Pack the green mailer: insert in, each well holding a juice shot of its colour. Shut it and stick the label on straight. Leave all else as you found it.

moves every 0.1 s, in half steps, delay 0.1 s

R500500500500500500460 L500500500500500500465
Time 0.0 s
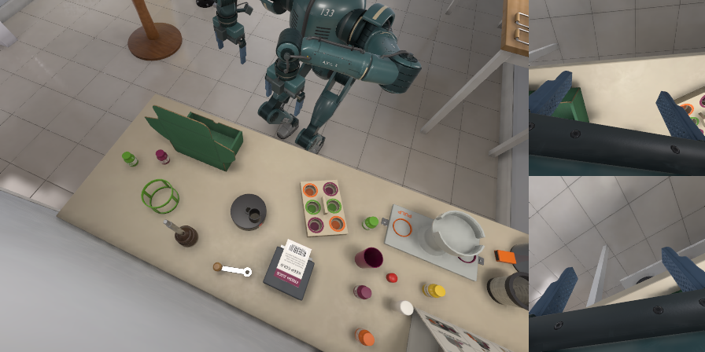C566 R469666454500600499574499433110e437624522 L516661388501600500575500434110e589618379

R510500510500500500460 L509504494500506502500
R525500527500500500460 L525510484499516506500
R542498547500500500460 L546518474496528509500
R554498559500500500460 L560524464496536511500
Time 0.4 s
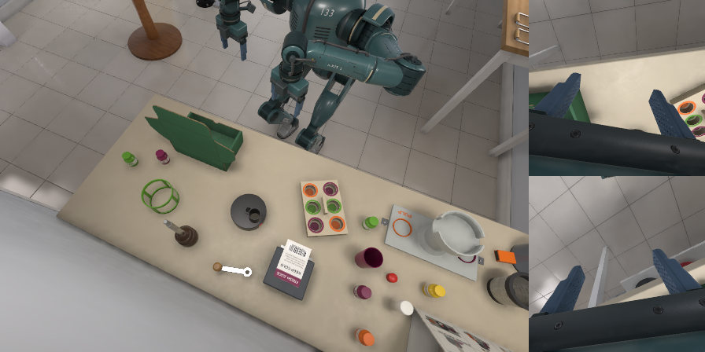C566 R474666460500600499574499433080e437624524 L521663385497600499567501426081e596621377

R552500557500500500464 L567526460495542513500
R539500542 L569526458495544513500
R522500524e502492513 L569528458495542513500
R508500510 L569528458495542513500
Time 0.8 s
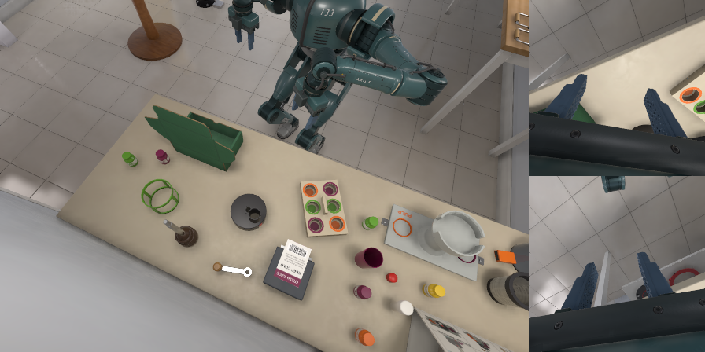C566 R482666469500600499574499433044e437623529 L535669377486599498542504409075e616629378

L569528458495544513500
L569528460495544513500
L569526460495544513500
L571526460495544513500
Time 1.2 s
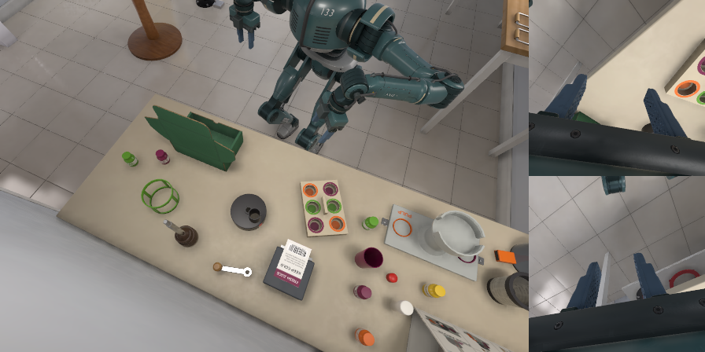C566 R482666469500600499574499433044e438623529 L550674369476597502510504401075e635637384

L566526462495542513500
L564524463496540511500
L553520469496534509500
L539516479499524508500
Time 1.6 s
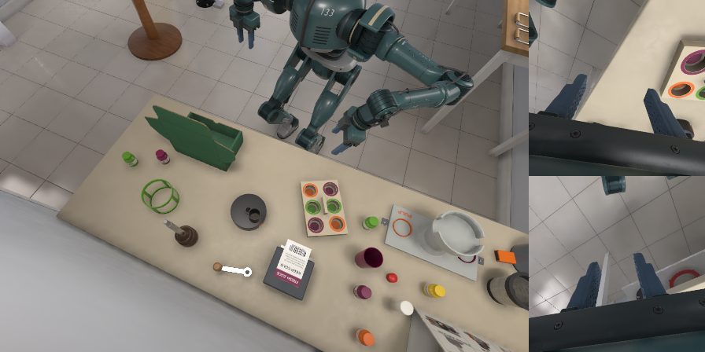C566 R482666469500600499574499433044e438623529 L564679361468595507482501402075e647642391

L523508488499514504500
hold
L500500498498502500500
hold
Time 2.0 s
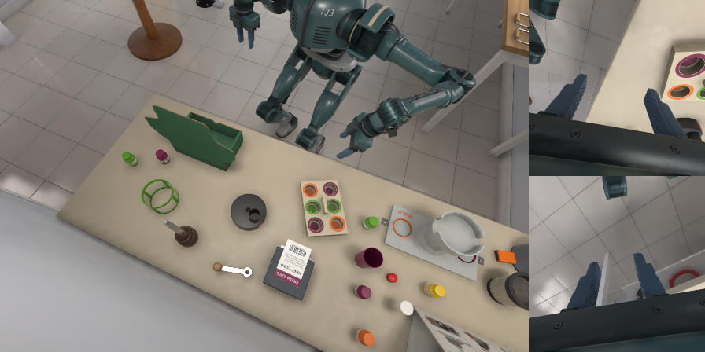C566 R482666469500600499574499433044e438623529 L566680360467594509475500403075e648642392

hold
B503499502
B511498507
L500502500 B523495513
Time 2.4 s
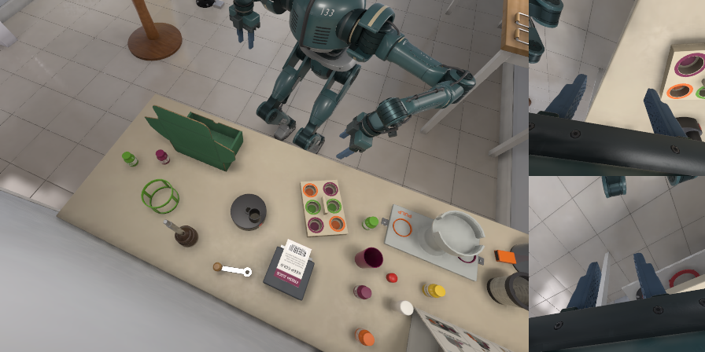C566 R482666468500600499575499434044e436623527 L566680359467594508476500403075e648642392

B535493520
B545491526
B553490530
B559489534
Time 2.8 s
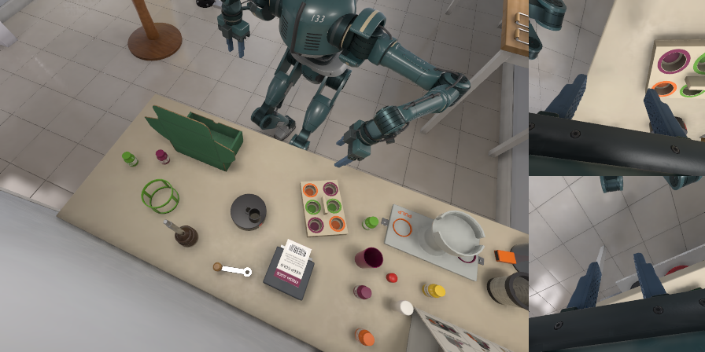C566 R470666451500600499579499439044e420623506 L562681348466594506483500401075e641642387

B563489537
B566488539
B567488539
B565488537
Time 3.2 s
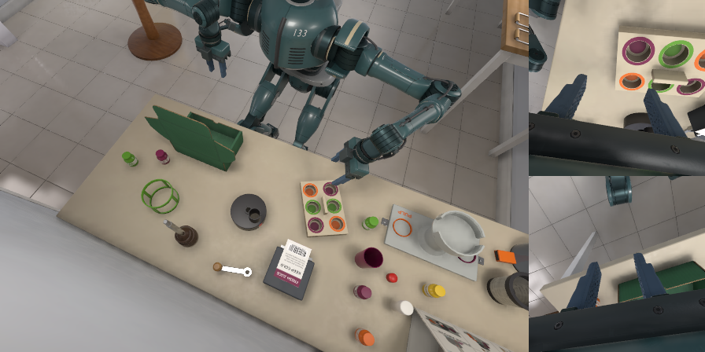C566 R454666423500600500586499448044e398623473 L557681331466594502494500400075e631642379

B561489535
B554490532
B546491528
B537493522
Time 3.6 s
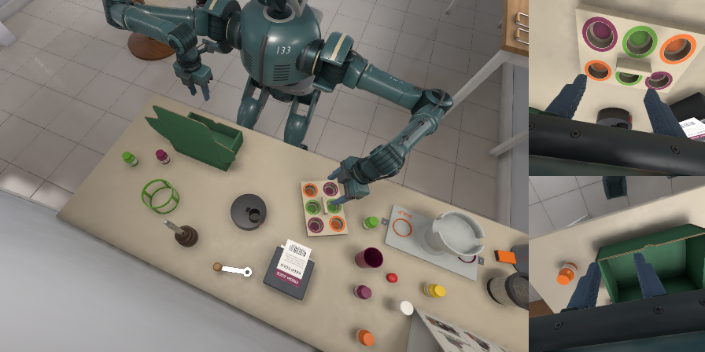C566 R443666397500600500590499457044e383623442 L554681316466594499504500400075e624642371

B527495516
B516497509
hold
hold
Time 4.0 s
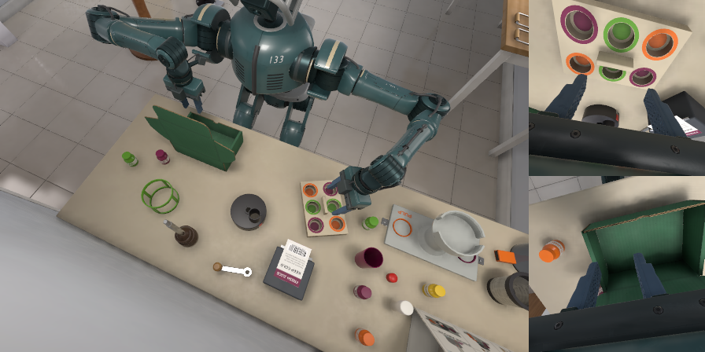C566 R440666388501600500592499460044e378623431 L554681311466594498507500400075e621642368

hold
hold
hold
hold
R478496500502504498500
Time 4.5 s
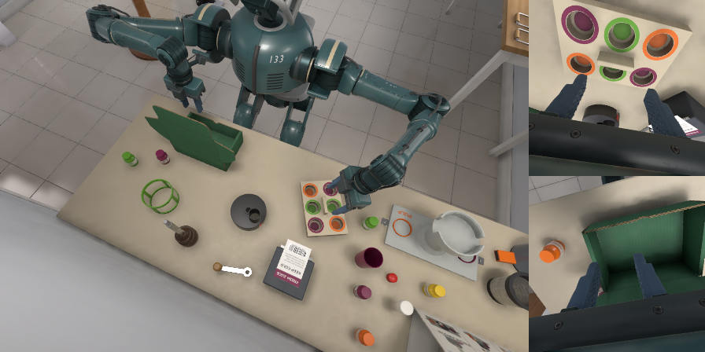C566 R440666389500600500592499460044e379623431 L554681311466594498507500400075e621642368

R451492501505510495500
R424490502508516491500
R408486501508522489500
R398484501510524490500
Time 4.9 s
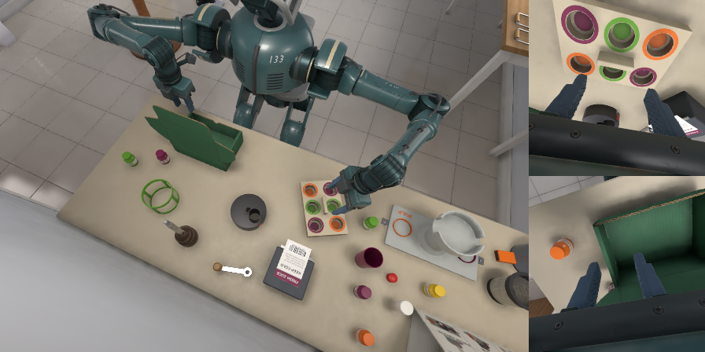C566 R428664389505600503588497452044e375628442 L554681311466594498507500400075e621642368

R396484501512524490500
R397486497512524490500e495510536
R398490491512526488500
R406498478515532487500
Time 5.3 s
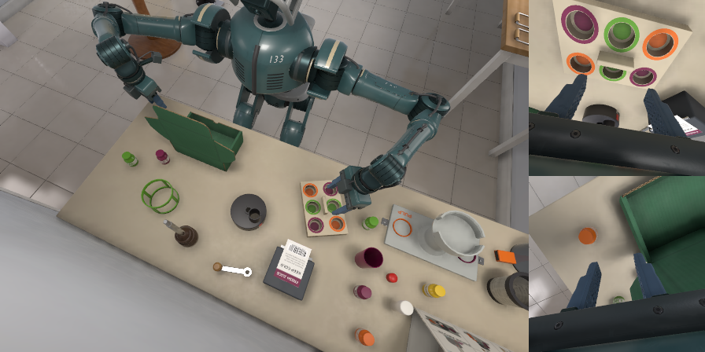C566 R406661388515598510577494437044e373631450 L554681311466594498507500400075e621642368

R417510464517536485500
R447528445517538483500
R478542431517540483500
R513552421515538485500
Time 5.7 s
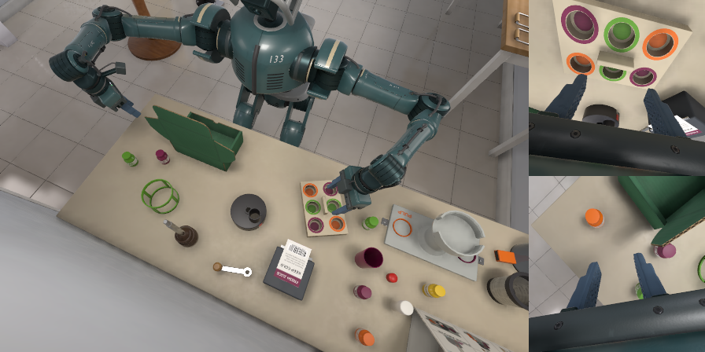C566 R392664379531594515557494418044e374633441 L554681311466594498507500400075e621642368

R538556420513532486500
R551554426510526488500e515510434
R553548435510522492500
R542536451505516493500
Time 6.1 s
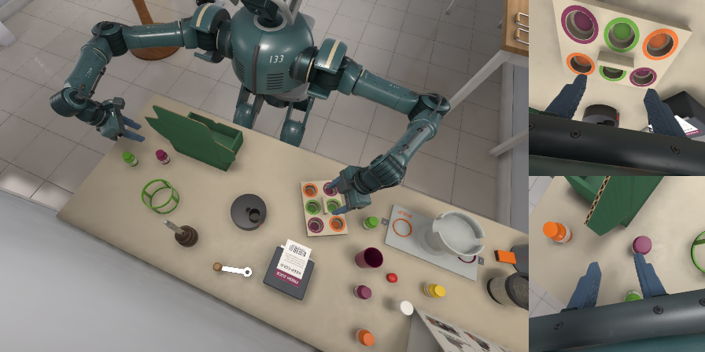C566 R399675363544588516537499407044e377635428 L554681311466594498507500400075e621642368

R529524467503510494500
R513510484
R505504495500502500500
hold
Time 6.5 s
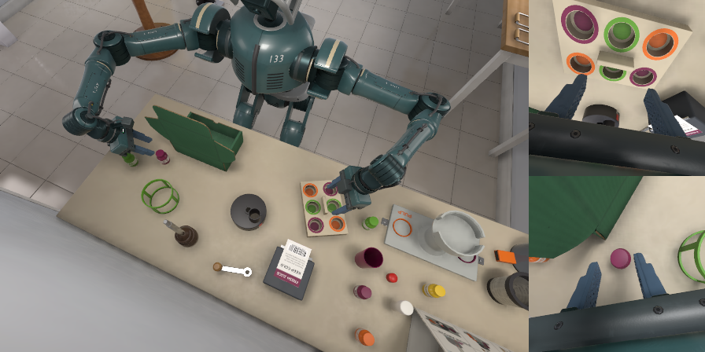C566 R405679357548586516531500405044e378637424 L554681311466594498507500400075e621642368

hold
R504516501 L494520501
R510532502 L487540504
R511542504 L485554505
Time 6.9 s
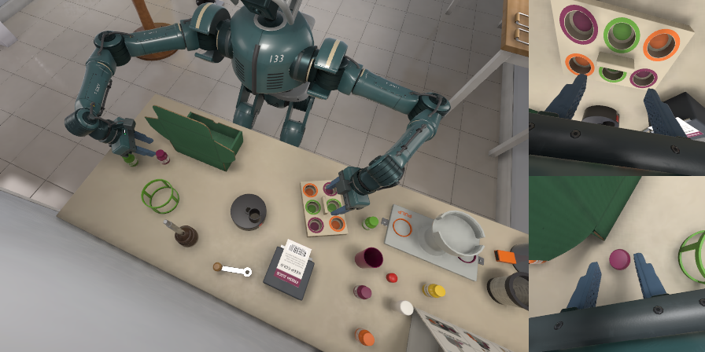C566 R405682358548587515531500405044e378638424 L553685312466594498507500400075e621642368

R509538504 L485554503500498500500
R508532501 L491548502
R508528501 L496540501
R507524503 L500536502
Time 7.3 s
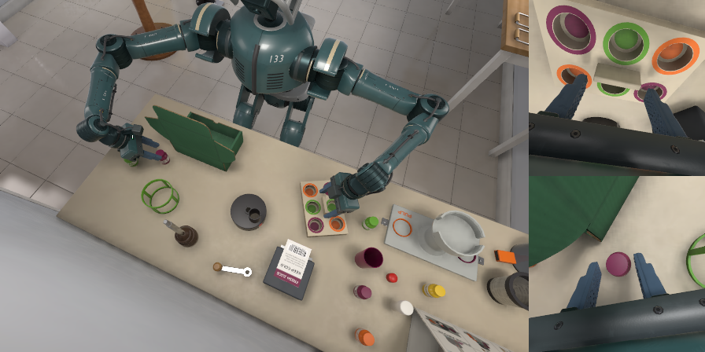C566 R407690358548587515531500405044e378641425 L550695312466594497508500400075e621643368

R506520503 L500530500
R504512501 L500518500
hold
R500500500
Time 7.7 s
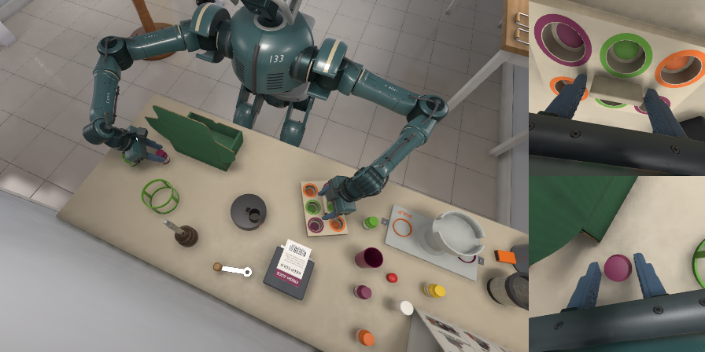C566 R408692358548587515531500405044e378642425 L550699312466594497508500400075e621644368

hold
R500500500500500500480 L500500500500500500477
hold
hold
hold
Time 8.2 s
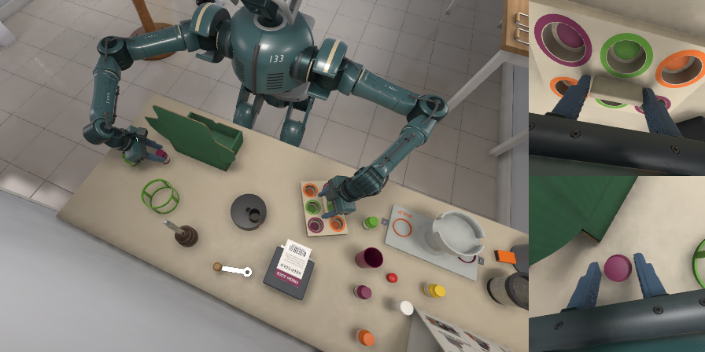C566 R408692358548587515531500405044e378642425 L550699312466594497508500400060e621644368

hold
hold
hold
hold
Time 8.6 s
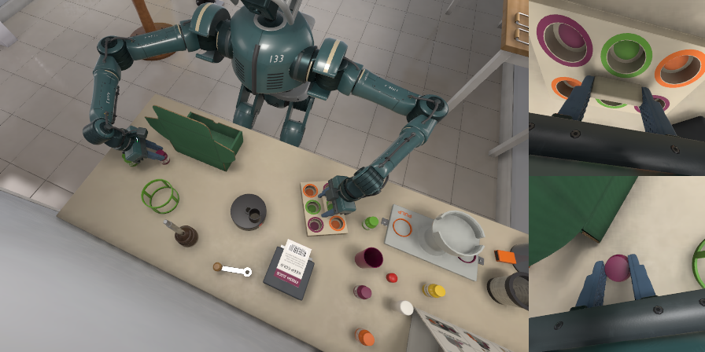C566 R408692358548587515531500405028e378642425 L550699312466594497508500400058e621644368

R500496500 L500496500
R500478500 L498476502
R500458500 L493454507500498500500
R500452500 L475444524500490500500
R498458500 L456444540500478500500
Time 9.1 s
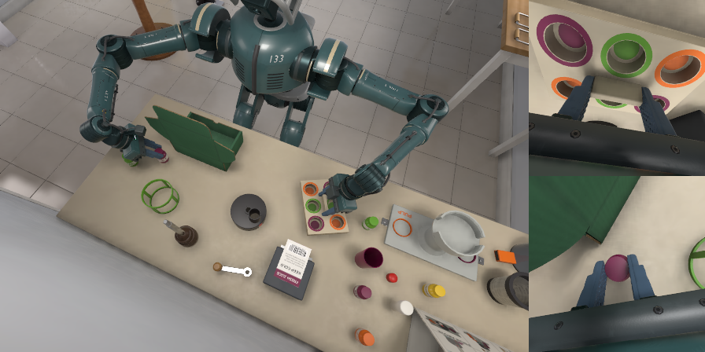C566 R408687359548587515531500405028e378640425 L549693313466594497509500400058e621643368

R498476498e502484498 L437456555500470500500
L427468564502466500500
L424474569502464502500
L421474571502464502500e469478461
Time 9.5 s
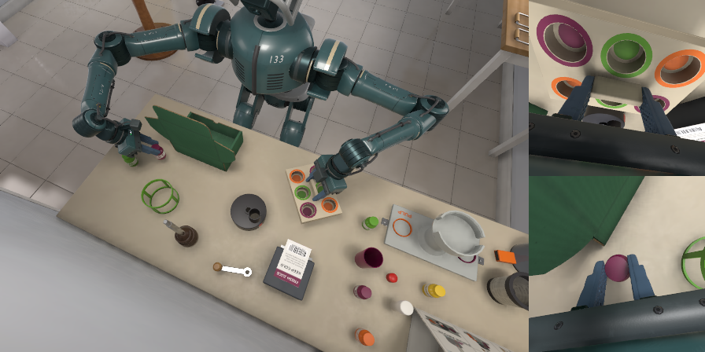C566 R408682358548587515531500405028e378638425 L536684325468594489531500405058e619642364

L421476571502464500500e454474444
R500500500 L424476569502464500500e439472436
L426476569502464500500e424466431
L424474569500464502500
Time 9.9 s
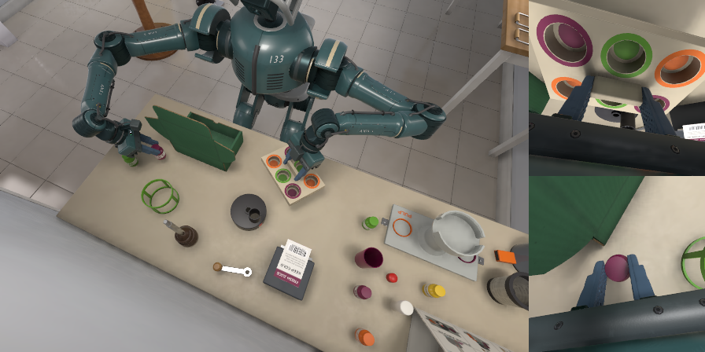C566 R408682358548587515531500405028e378638425 L519679340472594481554500416058e607636351

L423474571500462502500
L423476571502462500500
L423476571502464500500
L422478569502464500500
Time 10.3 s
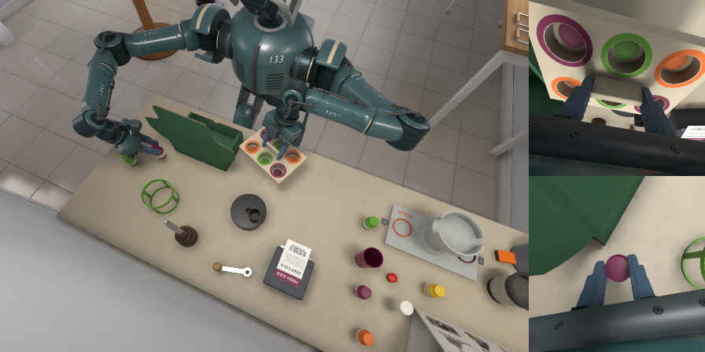C566 R408682358548587515531500405028e378638425 L503674354478594474575499434058e579624337

L418484566502462502500e347438491
L415490561502464502500e350446508
L410498556502472500500e360462518
L405504549502484500500e371478526
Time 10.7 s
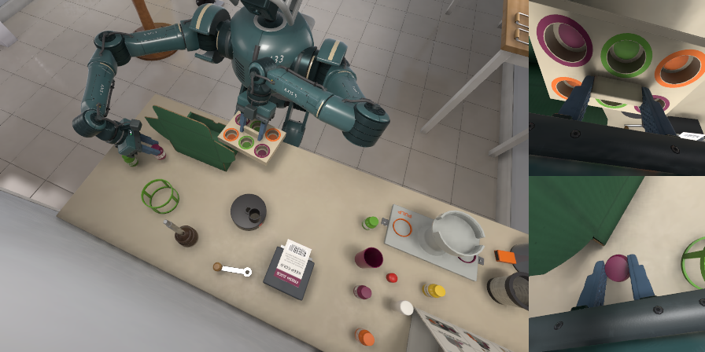C566 R408682358548587515531500405028e378638425 L485670367485594469589499455058e547613337

L401512540
L398518534500498502500
L403524527
L413526520
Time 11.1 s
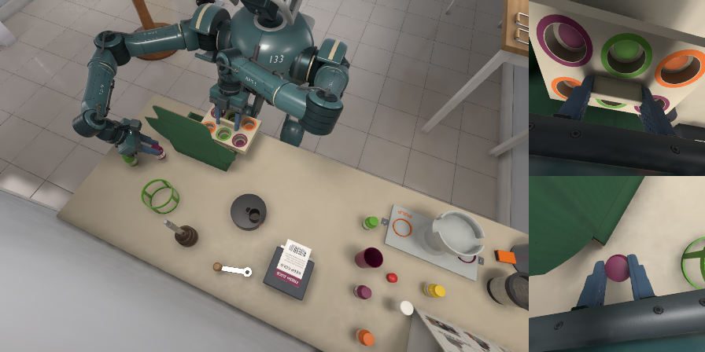C566 R408682358548587515531500405028e378638425 L464673375487594468592499461058e524613344

L432522514
L454514508
L477506502
hold
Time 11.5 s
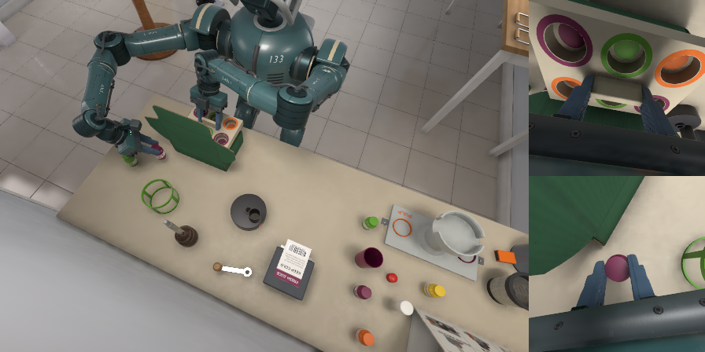C566 R408682358548587515531500405028e378638425 L451677378487594468592499460058e515616347

L500500500
hold
hold
hold
L492504488
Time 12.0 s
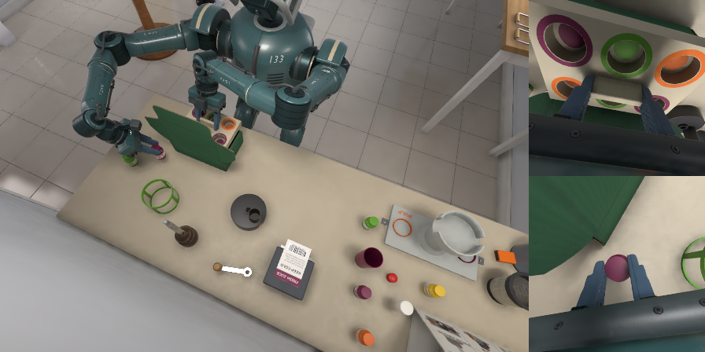C566 R408682358548587515531500405028e378638425 L451677378487594469592500460058e516616347

L484508479
L480514476502500500500
L485520481
L492526486
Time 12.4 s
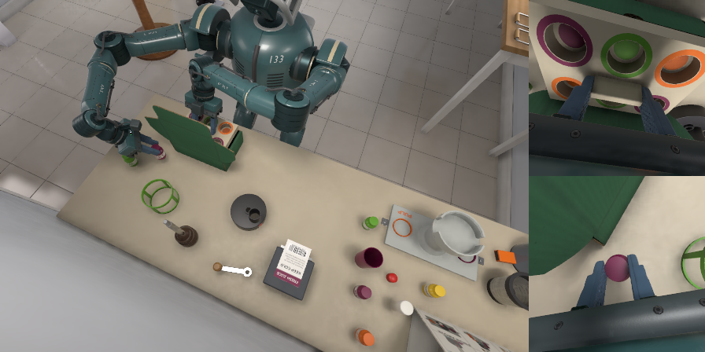C566 R408682358548587515531500405028e378638425 L448680373487594470592500460058e515618346

L497530493500498500500
L500534500
L500538502e492512500
L500542502e491510502
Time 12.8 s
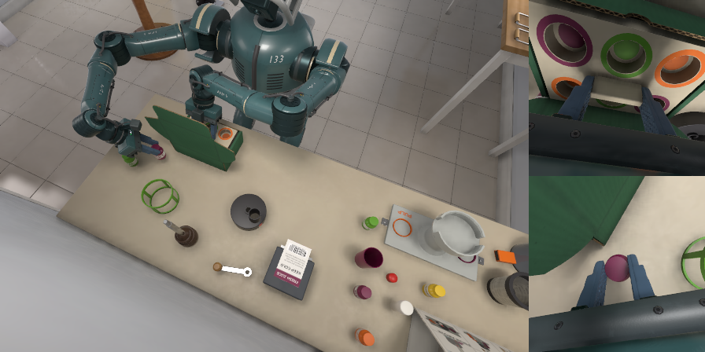C566 R408682358548587515531500405028e378638425 L447687373487594469592500461058e514622346

L500544500e492516500
L500540498
L500532500
L500518500
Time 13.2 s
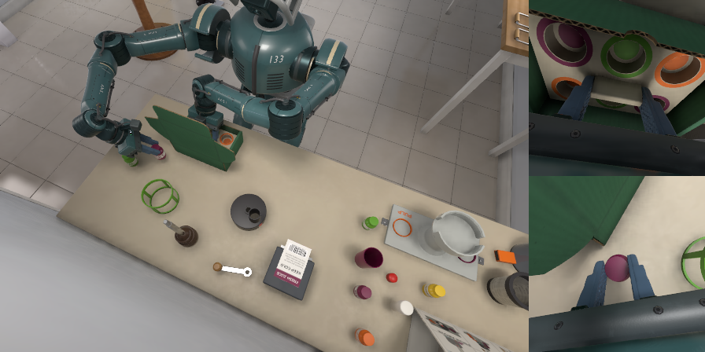C566 R408682358548587515531500405028e378638425 L447696372487594469592500461058e513625346

hold
L500500500
hold
L500500500
L500502500500502500500
hold
L498504500
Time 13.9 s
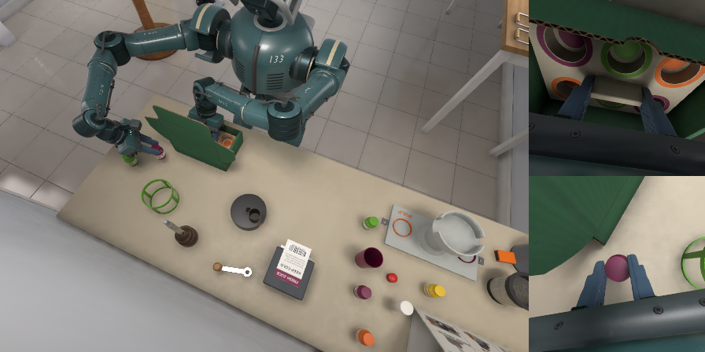C566 R408682358548587515531500405028e378638425 L447697373487594470592500460058e513626346

L498506500
L500506500
L500506500
hold
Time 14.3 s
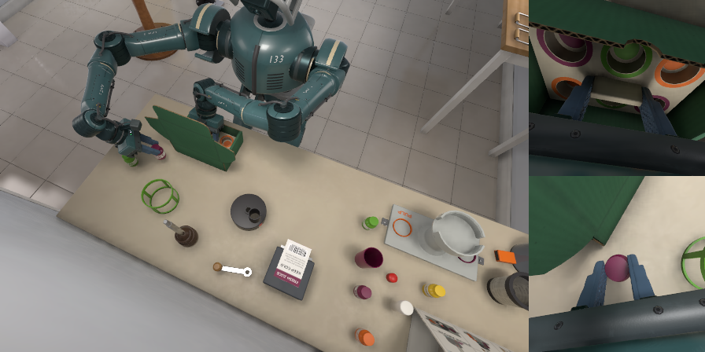C566 R408682358548587515531500405028e378638425 L447698373487594469592500460058e512626346

hold
L500502500
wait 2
L500498500
L500494500
hold
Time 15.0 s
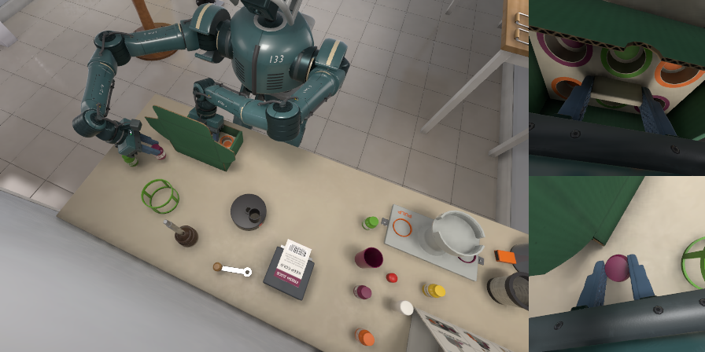C566 R408682358548587515531500405028e378638425 L447698373487594469592500460058e512626346

L502498500
L502502498
L500506498
hold
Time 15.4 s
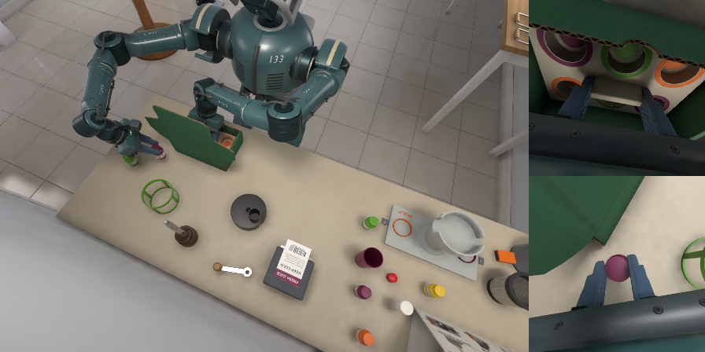C566 R408682358548587515531500405028e378638425 L447698372486594470592500460058e512626345

hold
hold
L500498500
L500496500
L500494500
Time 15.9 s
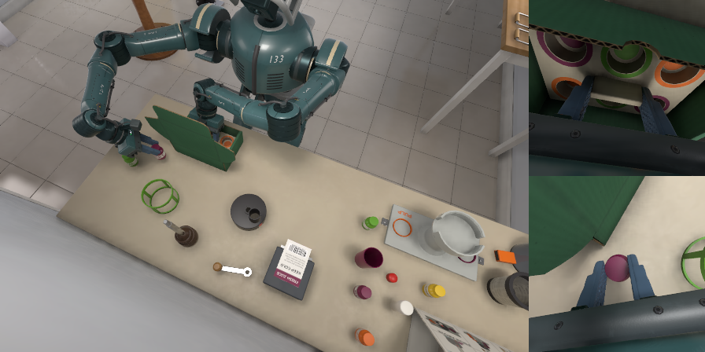C566 R408682358548587515531500405028e378638425 L447698372487594469592500460058e513626345

L500498502
L500502500
L500506500
hold
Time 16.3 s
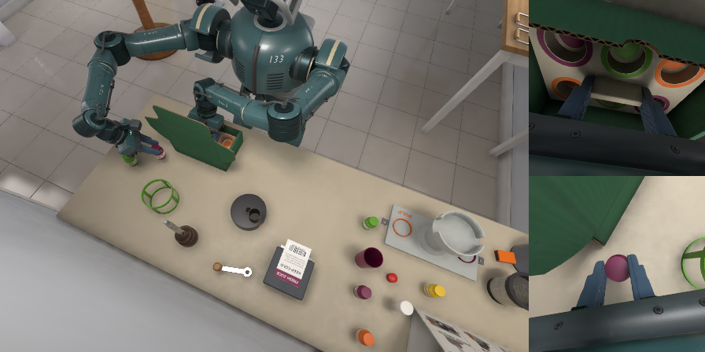C566 R408682358548587515531500405028e378638425 L447698373487594470592500460058e512627345

hold
L500502500
hold
L500502500502500500518
hold
